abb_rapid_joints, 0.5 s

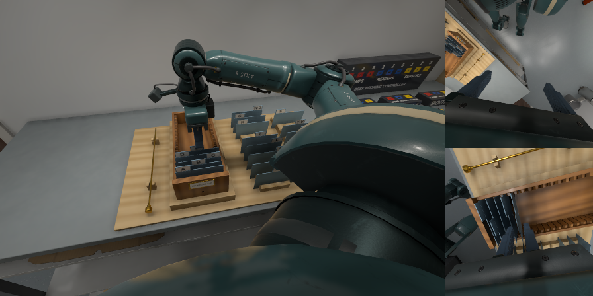R joints 69 65 -61 117 -93 102 -6, 398 -291 154, 0 0 -100, 82 -57 0, 21. L joints 164 32 -117 89 -31 110 -128, 311 167 512, 0 0 -100, 0 100 0, 110. Torso joints 426. Base. Head -46 44. Camera 86 -58 497, 49 -52 -70, -72 -69 0
T_ROB_R: MoveAbsJ [69.1,64.8,-61.2,116.9,-93.4,102.4,-5.9], vmax, fine, tool0;
T_ROB_R: g_MoveTo 21.1;
T_ROB_L: MoveAbsJ [164.1,31.9,-117.3,88.6,-30.6,110.3,-127.8], vmax, fine, tool0;
T_ROB_L: g_MoveTo 110.0;
Set_torso [426.2];
Set_base [0.0,0.0,0.0];
Set_head [-46.3,44.3];

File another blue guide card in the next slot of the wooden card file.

T_ROB_R: MoveAbsJ [64.5,88.5,-57.8,121.2,-87.5,95.7,-22.2], vmax, fine, tool0;
T_ROB_R: g_MoveTo 22.3;
Set_base [-0.2,0.1,0.0];
